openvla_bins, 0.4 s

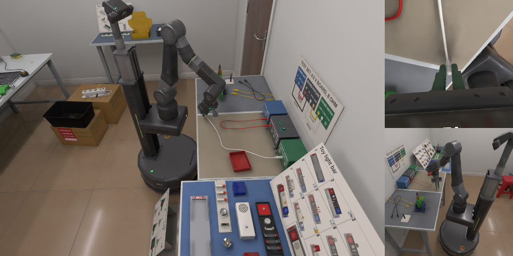R 77 -87 1353, -13 42 90, -89 35 -29, 11. Base. Camera 1699, -6 -73 -68

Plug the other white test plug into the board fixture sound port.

157 104 91 131 169 168 1 128 128 128
